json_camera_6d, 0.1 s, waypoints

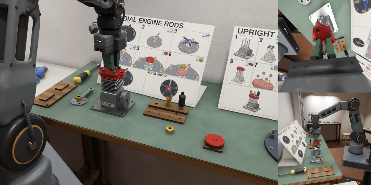R -91 -96 845, -2 88 47, 62 -36 70, 15. Base. Camera 488, 2 -88 -48
{"arm": {"position": [-0.091, -0.096, 0.845], "rotation": [-0.784, -0.305, 0.540, 0.620, -0.360, 0.697], "gripper": 0.015}, "base": [0.000, 0.000, 0.000]}

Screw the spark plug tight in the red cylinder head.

{"arm": {"position": [-0.091, -0.096, 0.845], "rotation": [0.027, -0.478, 0.878, 0.999, 0.030, -0.014], "gripper": 0.010}, "base": [0.000, 0.000, -0.001]}
